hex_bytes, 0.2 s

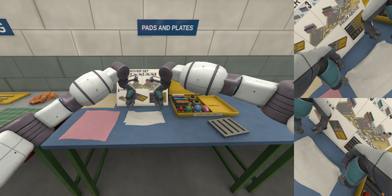R 87 379 583, 8 95 -29, -23 30 92, 32, tips 21 31 153, 30 84 154, 6 84 154. L -121 379 597, -8 95 -29, -23 -30 -92, 33, tips 21 -32 153, 30 -85 154, 6 -85 155. Base. Camera 1300, 0 48 88, 100 0 0

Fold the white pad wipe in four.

8017FB8017FB8037E0B758007E68008008218008008218008068067FB8017F781CB798018148008008008008007ED800800800800
